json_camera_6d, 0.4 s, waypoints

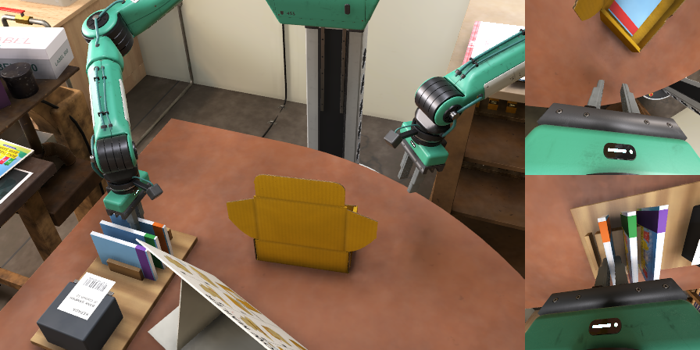R -288 111 1263, 7 74 67, -39 64 -67, 10. L 312 11 1167, -10 72 69, -30 -68 67, 32. Base. Camera 1011, -7 -74 -67
{"right": {"position": [-0.288, 0.111, 1.263], "rotation": [0.920, 0.213, -0.329, -0.386, 0.635, -0.669], "gripper": 0.010}, "left": {"position": [0.312, 0.011, 1.167], "rotation": [-0.950, 0.139, -0.279, -0.297, -0.680, 0.670], "gripper": 0.032}, "base": [0.000, 0.000, 0.000]}

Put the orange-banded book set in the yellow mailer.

{"right": {"position": [-0.290, 0.087, 1.241], "rotation": [0.922, 0.207, -0.327, -0.381, 0.638, -0.670], "gripper": 0.000}, "left": {"position": [0.312, 0.012, 1.167], "rotation": [-0.949, 0.136, -0.284, -0.297, -0.684, 0.666], "gripper": 0.032}, "base": [0.000, 0.000, -0.001]}
